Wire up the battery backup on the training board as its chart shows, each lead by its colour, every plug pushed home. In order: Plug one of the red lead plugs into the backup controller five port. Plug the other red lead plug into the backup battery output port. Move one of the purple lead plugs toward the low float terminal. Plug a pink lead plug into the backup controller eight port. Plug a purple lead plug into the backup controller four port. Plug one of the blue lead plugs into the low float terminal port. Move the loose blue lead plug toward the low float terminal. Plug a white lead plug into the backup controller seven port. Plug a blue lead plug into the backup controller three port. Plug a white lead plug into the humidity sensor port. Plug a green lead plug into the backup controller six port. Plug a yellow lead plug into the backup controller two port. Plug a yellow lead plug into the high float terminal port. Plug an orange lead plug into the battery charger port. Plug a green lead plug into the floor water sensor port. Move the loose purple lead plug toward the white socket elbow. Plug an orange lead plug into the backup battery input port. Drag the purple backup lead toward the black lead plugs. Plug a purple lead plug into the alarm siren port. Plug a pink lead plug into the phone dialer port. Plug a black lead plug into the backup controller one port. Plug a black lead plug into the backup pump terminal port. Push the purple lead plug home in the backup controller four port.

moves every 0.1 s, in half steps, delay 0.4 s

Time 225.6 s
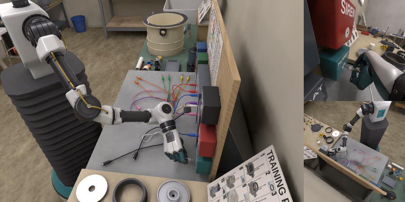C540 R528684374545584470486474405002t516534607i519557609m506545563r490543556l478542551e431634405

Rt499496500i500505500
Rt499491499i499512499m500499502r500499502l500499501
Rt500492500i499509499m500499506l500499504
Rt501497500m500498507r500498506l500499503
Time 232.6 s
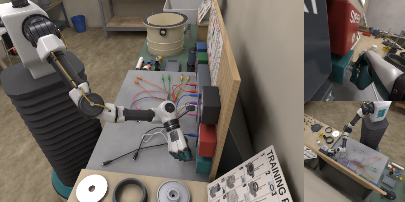C540 R534682373547583470486474405000t517536605i520546605m507544563r490542556l478542551e435634408

R499496502t504517490i503488490
Rt503508496i501498495m500499503r500499502l500499501
Rt501495500i498514501m500497506r500498507l501498505
Rt501489501i498522503m499499509r500498508l501497506
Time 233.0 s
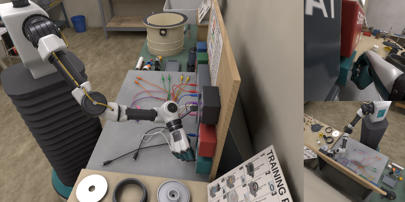C540 R536682373547583470486474405000t516538605i520546606m507545563r490543556l478542551e437634410

Rt500487502l501498507
Ri499511502m500501504r500499503
Ri499503500m500500503r500500502l500500502
Rl500500501
Rr500500501
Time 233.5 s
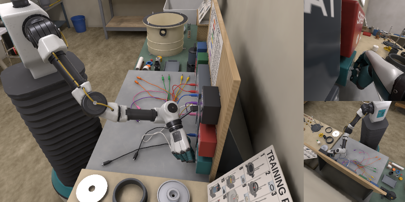C540 R536682373546583470486474405001t517534604i519558606m507543569r490541562l479540555e437634410

Ri500499500
R496496502
R493496502t500501501
R487496502
R479496503t500501500
R470494503
